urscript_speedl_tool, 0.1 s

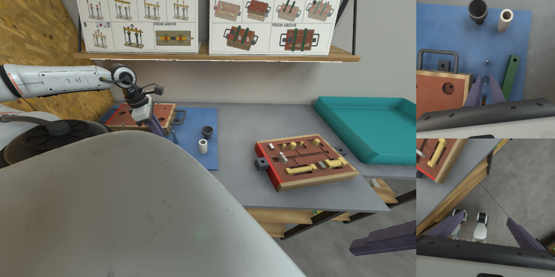R 303 302 -22, 0 100 0, 61 0 -79, 128. L -197 414 423, 20 98 4, 20 0 -98, 23. Base. Head 52 46. Camera 468, 0 71 70, 100 0 0

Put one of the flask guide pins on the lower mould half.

speedl(in_tool([0.000, 0.000, 0.000, 0.00, 0.00, 0.00]), a=5) # right
rq_move(0) # right
speedl(in_tool([0.000, 0.000, 0.000, 0.00, 0.00, 0.00]), a=5) # left
rq_move(255) # left
set_base([0.000, 0.000, 0.00])
set_head([0.00, 0.00])
